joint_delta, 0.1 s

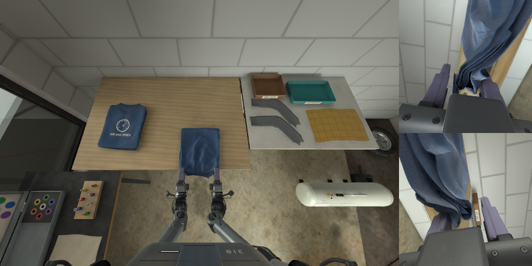R joints -18 -1 -41 53 55 40 -61, 309 -104 38, 100 0 -6, 6 0 100, 48. L joints -26 -5 -23 62 30 47 -81, 308 109 39, 100 1 -7, -7 0 -100, 48. Torso joints 698. Base. Head 0 69. Camera 216 0 925, 36 0 -93, 0 -100 0

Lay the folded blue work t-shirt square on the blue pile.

R506503499502495491498496 L509498503492497504505496 B500500500
